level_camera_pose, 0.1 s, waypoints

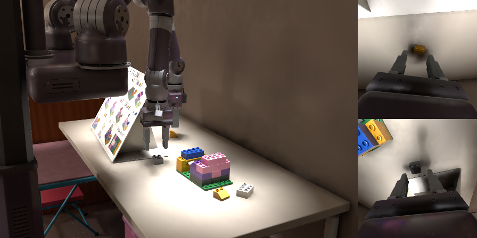R -67 420 1187, -2 100 7, -95 0 -31, 50. L -12 419 1452, 1 100 0, -13 0 99, 51. Base. Camera 481, 0 27 96, 100 -2 0
R483605547498600507405500469050 L497605613501600500487500599051 B500500500

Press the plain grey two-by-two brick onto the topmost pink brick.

R483606547498600507405500469050 L496605615500600500487500599051 B499500500
